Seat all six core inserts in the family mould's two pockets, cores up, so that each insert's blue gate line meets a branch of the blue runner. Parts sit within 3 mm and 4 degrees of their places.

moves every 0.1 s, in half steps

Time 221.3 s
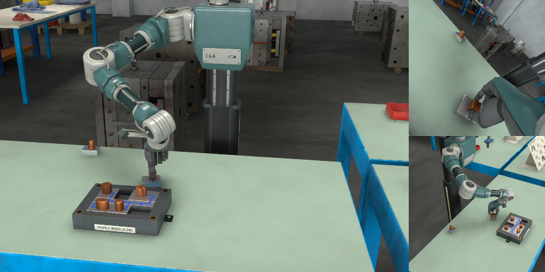C522 R464666586500600500481500598010t515530625i515564626m506544574r490540566l479539559e424588616

Rt505541479i508460477
Rm500500497r500500497l501501497
R503496501i509460477m500500497r500500497l501501498
R503488501i508460478m500500497l501501498
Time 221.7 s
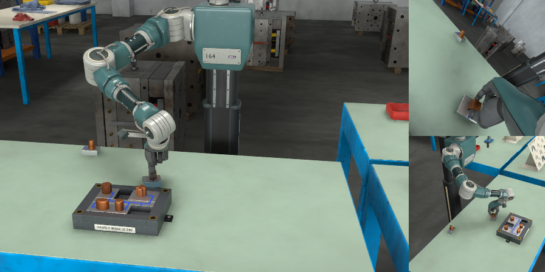C522 R465666585500600500481500598007t516531624i515563625m506544570r490540562l479540555e424588616

R503474501m500500497r500500497l500500498
R503454501
R501440502m500500497r500501497l500500498e487466500
R501436502
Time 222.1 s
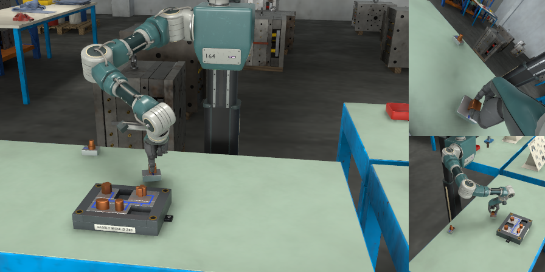C522 R464659586500600500481500598007t516532624i515564625m507544567r490540559l479540553e422585617

R503446501m500500497l500501498
R503468503i508459477m500500497r499501498
hold
hold
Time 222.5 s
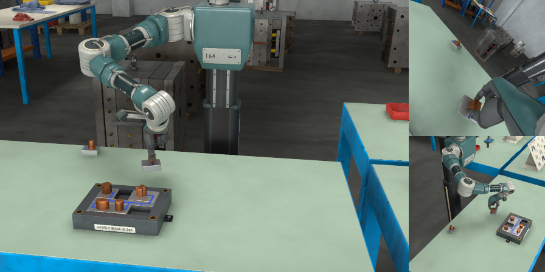C522 R464652586500600500481500598007t516532624i516564625m507544563r490541556l478541551e421581617

Rm500501499r500502499
hold
hold
R503498501
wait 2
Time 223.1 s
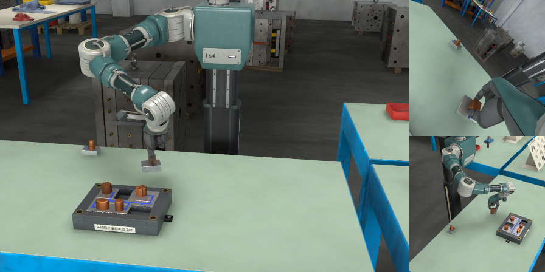C522 R464652586500600500481500598008t516532624i516564625m507545562r490543556l478541551e421581617

hold
R502482499499506498500e499484496
R502468493499514498500e498470494
R500450481502532499500e495466498
